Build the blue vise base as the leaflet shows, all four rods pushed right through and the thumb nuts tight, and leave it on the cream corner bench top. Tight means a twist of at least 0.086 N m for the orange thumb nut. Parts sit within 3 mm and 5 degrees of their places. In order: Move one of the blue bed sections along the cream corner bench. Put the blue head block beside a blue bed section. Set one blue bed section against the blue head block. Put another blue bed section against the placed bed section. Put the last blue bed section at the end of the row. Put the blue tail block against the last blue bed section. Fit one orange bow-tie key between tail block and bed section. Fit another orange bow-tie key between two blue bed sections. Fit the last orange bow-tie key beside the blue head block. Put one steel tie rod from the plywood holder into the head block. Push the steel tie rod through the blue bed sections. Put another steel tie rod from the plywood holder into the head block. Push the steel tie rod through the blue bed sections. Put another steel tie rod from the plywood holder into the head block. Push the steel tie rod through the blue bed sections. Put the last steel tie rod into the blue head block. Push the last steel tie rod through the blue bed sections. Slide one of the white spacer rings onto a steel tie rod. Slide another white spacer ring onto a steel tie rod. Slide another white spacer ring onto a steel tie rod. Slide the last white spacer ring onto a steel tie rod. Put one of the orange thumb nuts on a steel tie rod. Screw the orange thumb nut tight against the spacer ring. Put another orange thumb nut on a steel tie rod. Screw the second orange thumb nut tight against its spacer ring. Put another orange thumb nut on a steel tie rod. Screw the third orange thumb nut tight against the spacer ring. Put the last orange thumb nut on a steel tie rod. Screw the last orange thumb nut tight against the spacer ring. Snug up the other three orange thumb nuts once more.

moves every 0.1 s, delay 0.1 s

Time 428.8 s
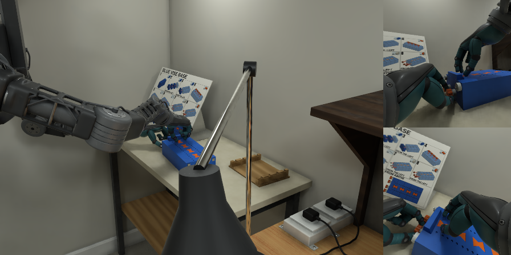C520 R487632574505594533585479549019t515530624i524564625m506564625r490540566e446579457 L476645584565565460424554464007t517468624i516438625m507455562r490458556e336623597

Lt499483494r500499500
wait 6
Lt498487496i502516494
Lt499495499i501506499
Lt500501500i500499500
Lt500503500i500497500
Lt500503500i500497500
Li500498500
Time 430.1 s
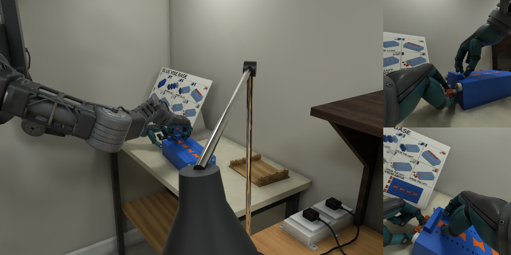C520 R487632575505594533585479549019t515530624i524564625m506564625r490540566e446579457 L476644584565565460424554464011t517471624i515435626m507455562r490457556e336623598

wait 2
L498501499499500501500t499500500i500499500m500501504r500502504
L499500499495500510500t499501500m500501506r500501505
L501499500489500522500m499500507r500501505
Rt496483503 L502499500486500528500t499502501r500501505
